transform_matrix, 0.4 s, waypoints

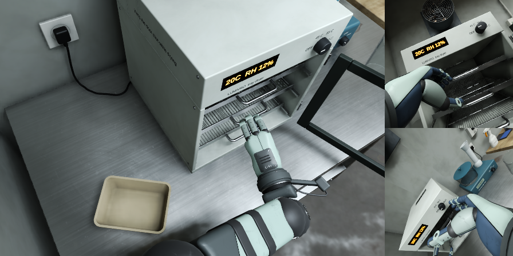R 427 -245 413, 62 78 3, 72 -56 -42, 81, tips 13 -10 103, 18 89 104, 3 90 105, -11 90 102. L 525 -45 217, 70 -46 -55, -66 -13 -74, 46, tips 13 -10 105, 18 -69 105, 3 -69 105, -10 -69 102. Camera 315 295 787, 43 -32 -85, -52 -85 6
right matrix: 0.310 0.718 0.623 0.427 -0.277 -0.558 0.782 -0.245 0.909 -0.415 0.026 0.413; gripper: 0.081; thumb: 0.013 -0.010 0.103; index: 0.018 0.089 0.104; middle: 0.003 0.090 0.105; ring: -0.011 0.090 0.102
left matrix: -0.267 -0.665 0.697 0.525 -0.877 -0.131 -0.462 -0.045 0.398 -0.735 -0.548 0.217; gripper: 0.046; thumb: 0.013 -0.010 0.105; index: 0.018 -0.069 0.105; middle: 0.003 -0.069 0.105; ring: -0.010 -0.069 0.102

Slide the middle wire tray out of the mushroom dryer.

right matrix: 0.309 0.719 0.622 0.428 -0.276 -0.558 0.783 -0.244 0.910 -0.413 0.026 0.413
left matrix: -0.278 -0.688 0.670 0.535 -0.923 -0.002 -0.385 -0.081 0.266 -0.725 -0.635 0.186; gripper: 0.047
